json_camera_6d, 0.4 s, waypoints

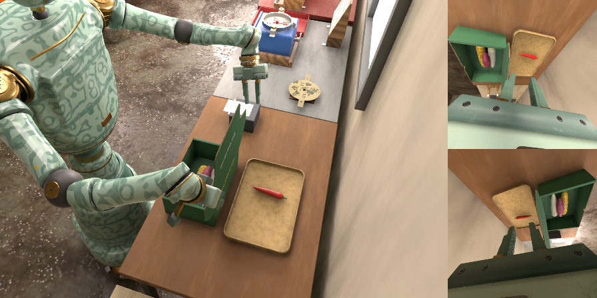R -27 138 948, 35 31 88, -87 -24 43, 29. L 99 -170 1224, 9 95 31, 94 2 -33, 29. Base. Camera 1113, 1 -65 -76
{"right": {"position": [-0.027, 0.138, 0.948], "rotation": [-0.346, 0.919, -0.190, -0.870, -0.239, 0.431], "gripper": 0.029}, "left": {"position": [0.099, -0.170, 1.224], "rotation": [0.318, -0.318, 0.893, 0.944, 0.017, -0.330], "gripper": 0.029}, "base": [0.000, 0.000, 0.000]}

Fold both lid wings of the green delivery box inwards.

{"right": {"position": [-0.055, 0.146, 0.961], "rotation": [-0.259, 0.965, -0.037, -0.947, -0.246, 0.205], "gripper": 0.029}, "left": {"position": [0.085, -0.181, 1.244], "rotation": [0.247, -0.199, 0.948, 0.947, 0.258, -0.192], "gripper": 0.029}, "base": [0.000, 0.000, 0.000]}
